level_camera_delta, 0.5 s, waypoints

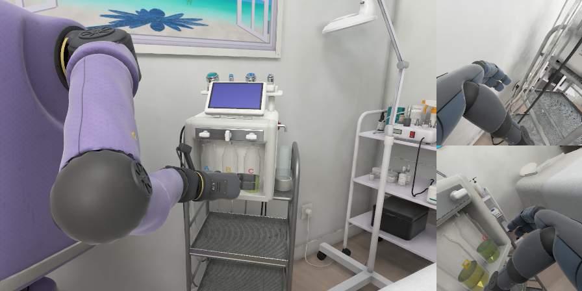R 35 262 698, 18 35 92, 98 1 -20, 83, tips 17 -11 104, 26 92 107, 7 92 107. L -286 381 935, 86 50 -13, -15 -1 -99, 83, tips 17 11 104, 26 -92 107, 7 -92 107. Camera 1075, 0 24 97, 100 0 0

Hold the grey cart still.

R496479503520500495470t500520501i500483500m500483500 L543512478500513499479t500487501i500513500m500513500
